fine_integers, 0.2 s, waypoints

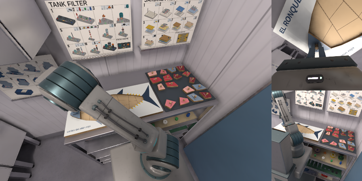R 445 396 42, 0 -1 -100, -70 -71 1, 12. Base. Head -17 49. Camera -2 128 640, 63 -19 -75, -29 -96 0
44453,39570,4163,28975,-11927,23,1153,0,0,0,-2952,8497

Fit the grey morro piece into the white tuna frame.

44477,39582,4163,29052,-11959,9,3253,-3,2,5,-2956,8496
